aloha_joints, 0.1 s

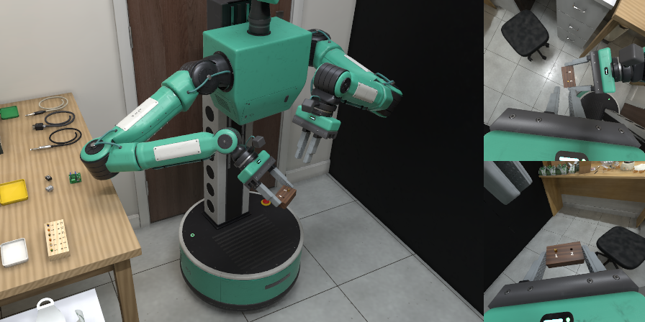R joints 23 69 -23 137 -132 54 34, 538 -270 110, 76 36 -53, 43 -90 1, 70. L joints 87 -8 -60 76 -101 96 -2, 553 -223 225, 5 -36 -93, -99 -14 0, 18. Torso joints 555. Camera 1271 -954 906, -66 49 -57, 58 82 3
[1.511, -0.145, -1.055, 1.322, -1.769, 1.681, -0.031, 0.17, 0.407, 1.203, -0.409, 2.386, -2.309, 0.946, 0.587, 0.63, 0.555]

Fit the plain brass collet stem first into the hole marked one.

[1.524, -0.139, -1.045, 1.317, -1.758, 1.692, -0.037, 0.17, 0.407, 1.204, -0.409, 2.386, -2.309, 0.946, 0.587, 0.54, 0.555]
